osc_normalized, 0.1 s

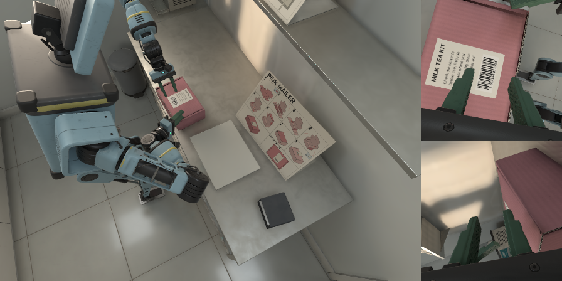R 368 -86 124, 86 48 -16, -17 -2 -98, 30. L 371 52 139, 5 -51 -86, -100 -8 -1, 45. Base. Camera 235 -677 1071, 19 39 -90, 90 -44 0

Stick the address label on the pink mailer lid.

[0.061, -0.130, 0.025, 0.000, 0.000, 0.000, 0.45, 0.014, 0.108, 0.048, -0.103, -0.014, 0.002, -0.08, 0.000, 0.000, 0.000]
